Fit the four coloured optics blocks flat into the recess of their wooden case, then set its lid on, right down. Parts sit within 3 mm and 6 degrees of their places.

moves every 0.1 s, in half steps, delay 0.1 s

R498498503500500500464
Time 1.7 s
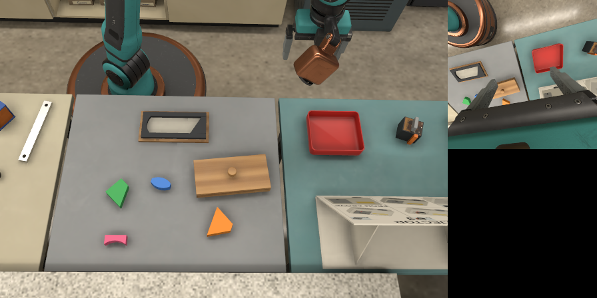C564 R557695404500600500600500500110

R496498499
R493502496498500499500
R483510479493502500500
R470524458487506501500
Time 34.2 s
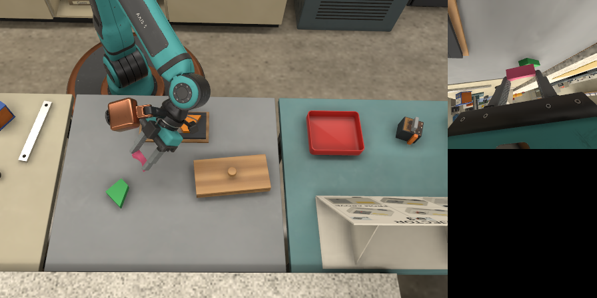C564 R453747365437565457549491414052

R540502657499582497500
R536506637501572498500
R528508613501560498500
R520510578503542499500
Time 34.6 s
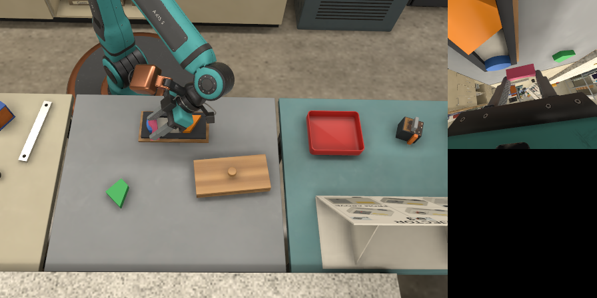C564 R458748385427565481515488402052

R511510548503526499500
R507510526503514499500
hold
hold
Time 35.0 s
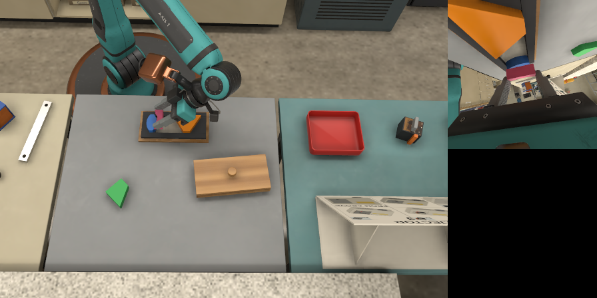C564 R460750393425565493500489401052

hold
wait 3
R497504501
R497508501
R497518501
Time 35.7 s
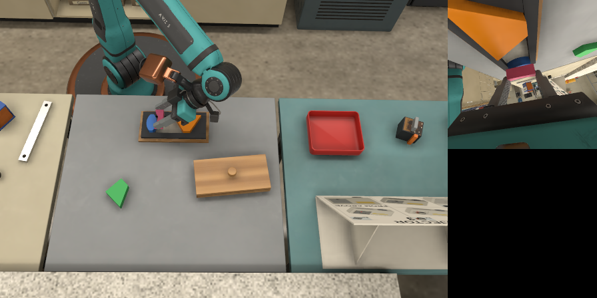C564 R460751393425565493500489401052

R497524501
R497524501
R497520501
R495512504
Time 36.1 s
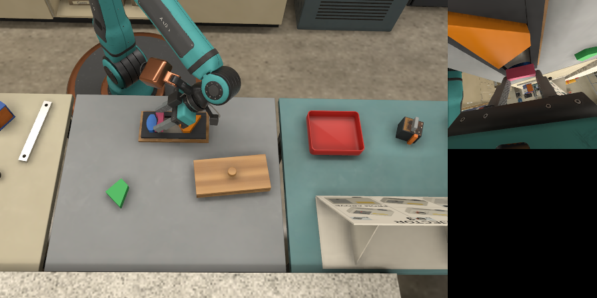C564 R460754393425565493500489401052

R494508506
R490502508
R490500508
R491502506503500499500
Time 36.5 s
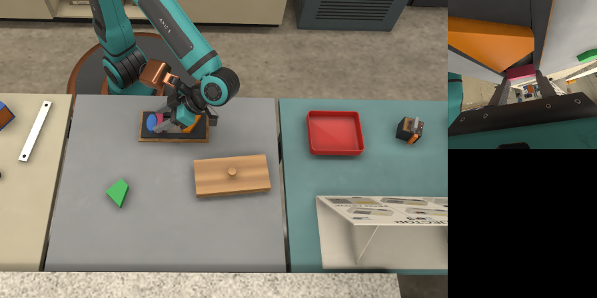C564 R459756393425565493500489401052

R496504502508500498500
R497508501514500500500
R498508499519500501500
R498508499514500500500
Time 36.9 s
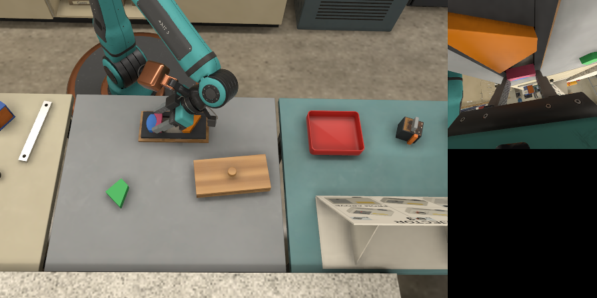C564 R459757394425566496500494400052

R498506499
hold
hold
R499502502500500500513
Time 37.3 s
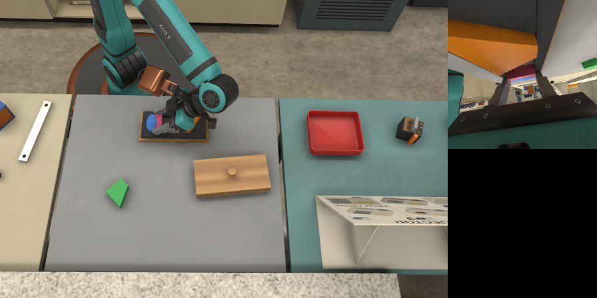C564 R459758393425566500500499400052

hold
hold
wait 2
R496494502
R496484502
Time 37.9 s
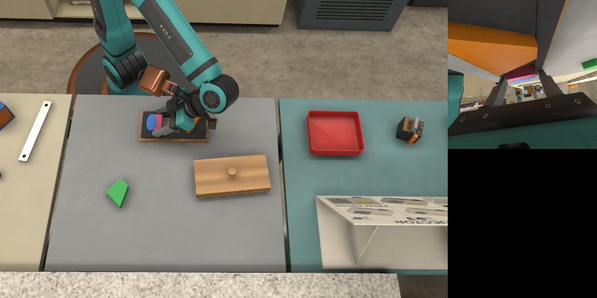C564 R459758393424565500500500400065

R496466499498498499500
R496450495498492499509
R490444483500476500500
R484446470500458500500
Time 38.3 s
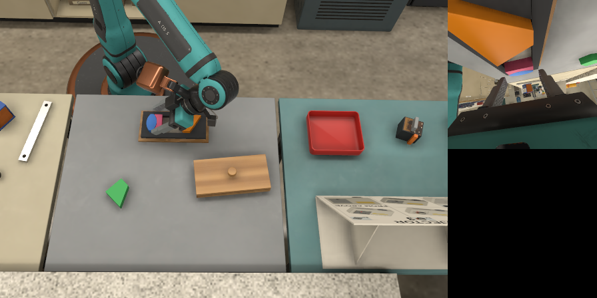C564 R459753393425566498502499400074

R476462453500436500500
R471478439500420500500
R469490431498408499500
R468494426498402499500
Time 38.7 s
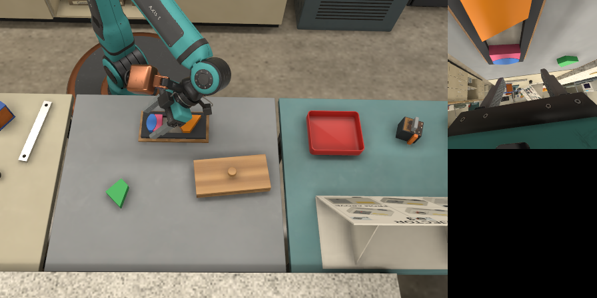C564 R455747385430566474535500406074

R468496426498400499500
R471496425498398499500
R471496428498400499500
R472496431497402498500
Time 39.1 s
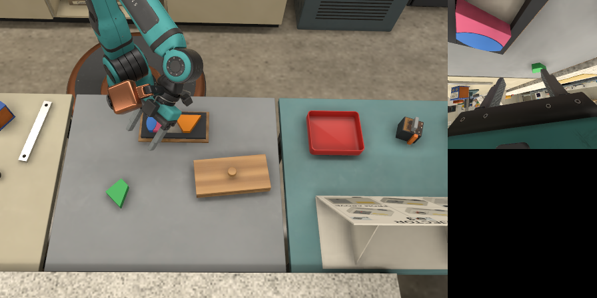C564 R450747373453567443578501437074

R475496437496410499500
R478496447496420499500
R482494454496434499500
R485494461496444499500
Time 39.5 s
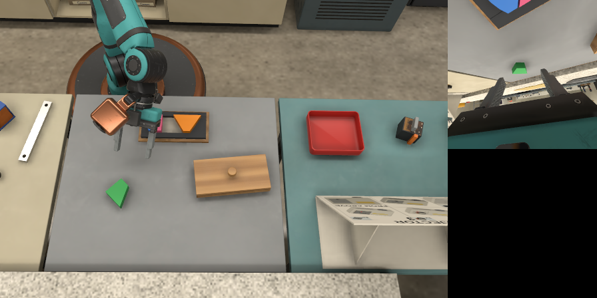C564 R447748363485568428598501480074

R486494467497454498500
R487494472497460498500
R488494475497466498500
R488496478496468499500
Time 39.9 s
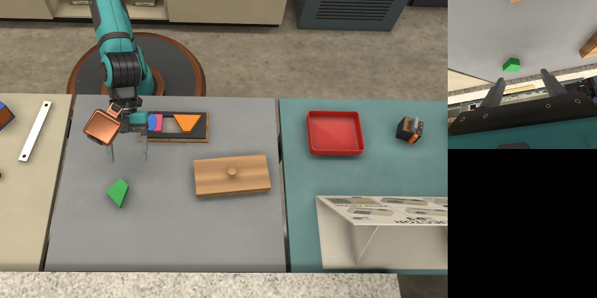C564 R445747357505568426600500506074

R490496479497470501500
R489496481497470501500
R490496479500470500500
R490496479500468500500
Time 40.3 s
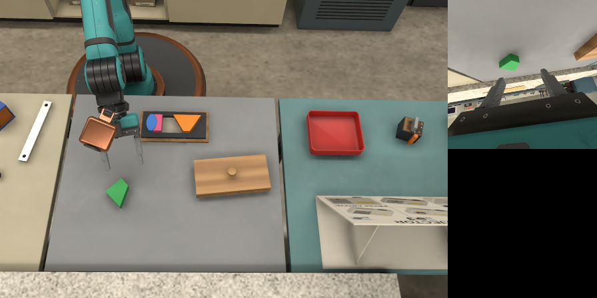C564 R443747354517567428597500523074

R490498476500466500500
R489498473500460500500
R487500469500454500500
R486498464498448499500
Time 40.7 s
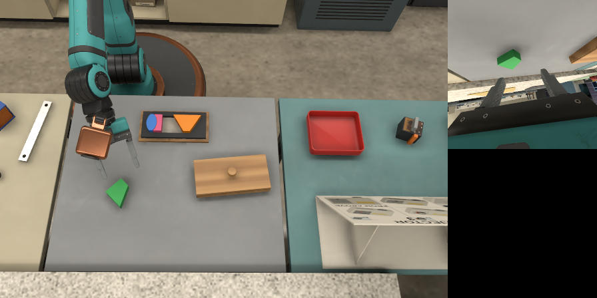C564 R441747350530567433591500541074

R484502463498446499500
R486504464498448499500
R489506473497460501500
R492508483498472499500
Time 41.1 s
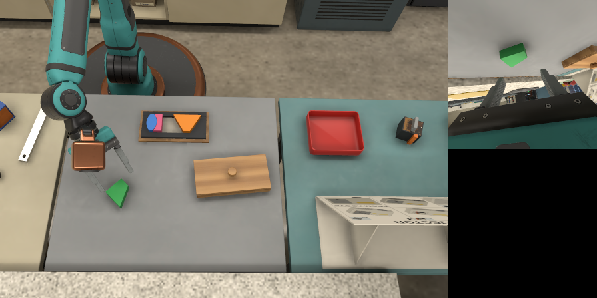C564 R439748344548567444576500565074

R497506493
R498504499
hold
hold
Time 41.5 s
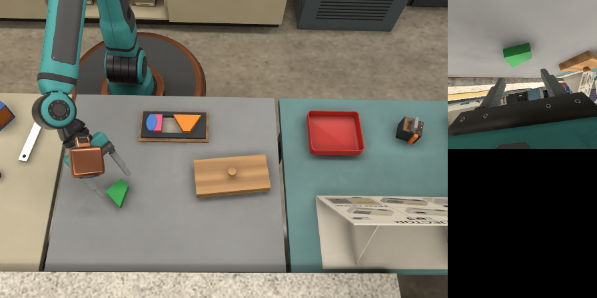C564 R438749342553567448570500572074

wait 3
R501510503
R501522503
R501538503
R501546503
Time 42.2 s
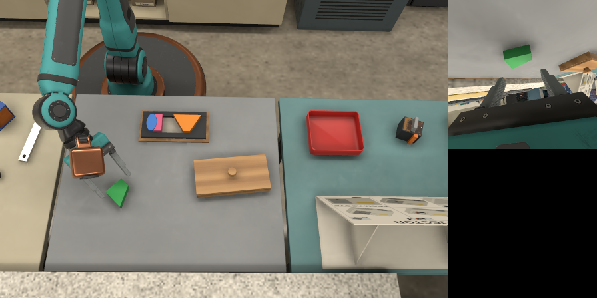C564 R438751342554567448570500572074

R501544503
R501536503
R501522503
R499510502
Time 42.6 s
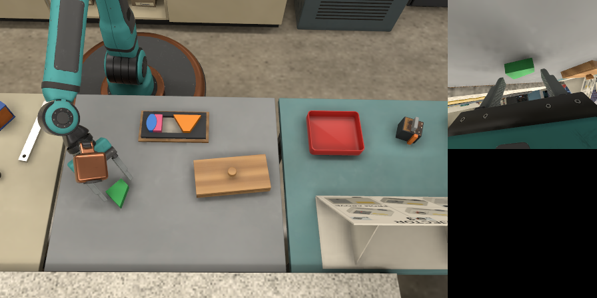C564 R439758342554567448570500572074

R499504502
hold
hold
R502498501500500500460
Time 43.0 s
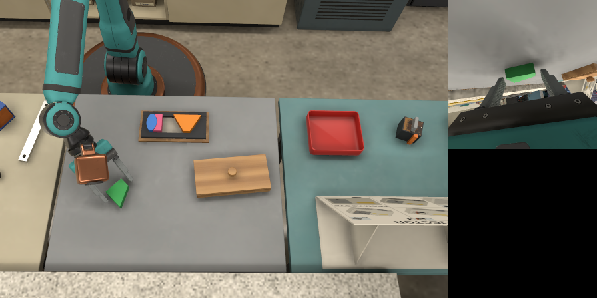C564 R438760342554567448570500572074

R502498501500500500460
R502498501500500500460
R499498502500500500460
R499498502500500500490
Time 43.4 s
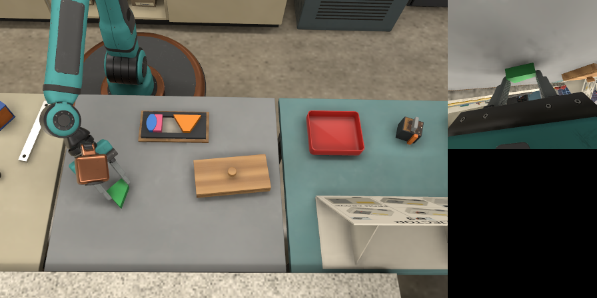C564 R439760342554567448570500572052

R499498502499500502490
R499498502499500502490
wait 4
R501490503
R501480503
R504460508500498500500
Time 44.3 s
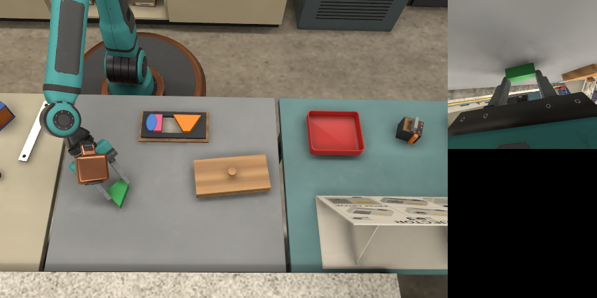C564 R438760342553567448570500572052

R509444516500494500500
R523436537499484502500
R540440563497474501500
R560456593496460502500
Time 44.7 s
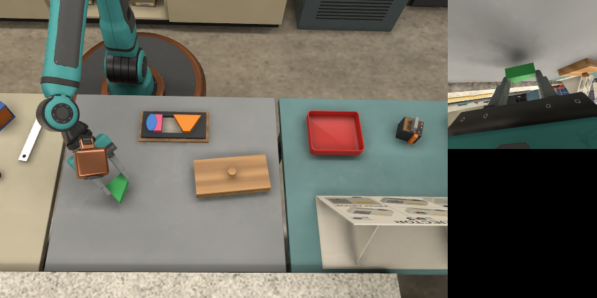C564 R440753344554567449568500574052

R575474618493448503500
R586488634493440503500
R591496645493436503500
R592498646492434502500
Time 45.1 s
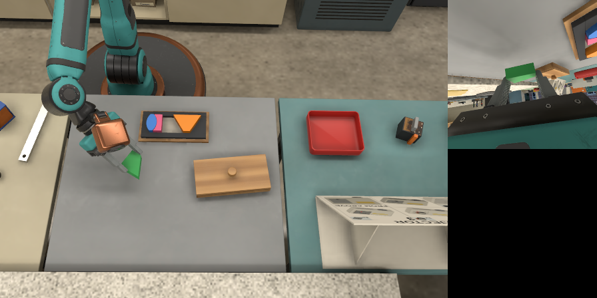C564 R450748360564567462548504588052

R591502645493436500500
R579504630493442500500
R566508609496452499500
R545510576498466499500
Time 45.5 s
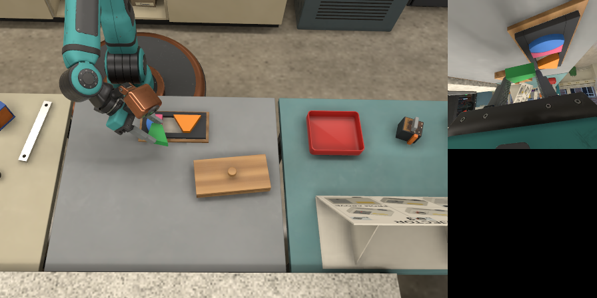C564 R464748383573566482516509598052

R528510548498478499500
R513508523
R507504512
hold
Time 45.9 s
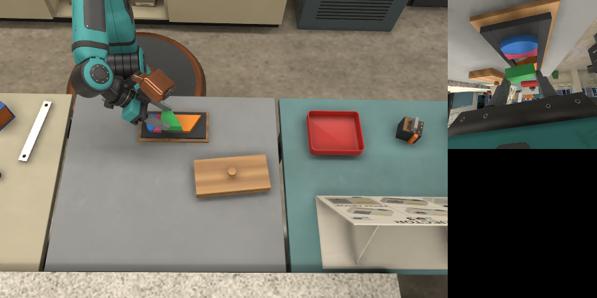C564 R470750392575566492501511599052

hold
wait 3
R498504503
R498510503
R498520503
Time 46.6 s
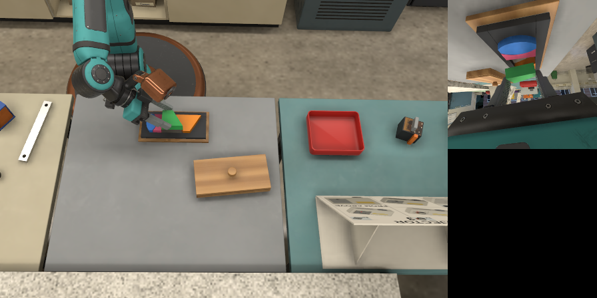C564 R470750393575566493500511599052

R499526502502500501500
R499526502
R499522502
R498514506
